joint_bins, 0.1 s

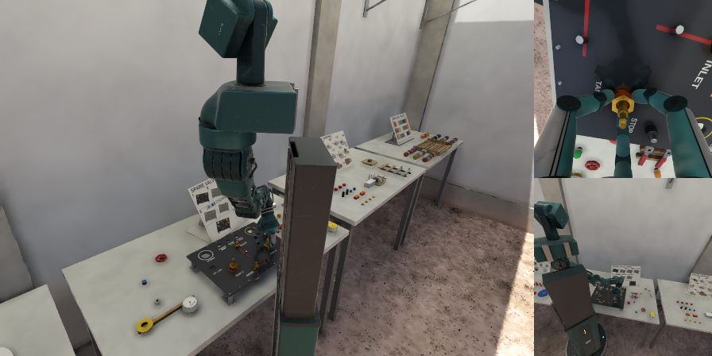R joints 100 35 44 -26 -111 -41, -38 -409 81, 0 0 -100, 49 -87 0, 29, tips 0 -23 152, 20 12 152, -20 12 152. Torso joints 837. Base. Camera -4 644 899, -2 -91 -42, -100 0 4

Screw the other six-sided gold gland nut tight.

125 123 137 117 133 107 51 128 127 128 129 128 128 126 129 129 128 128 128 128
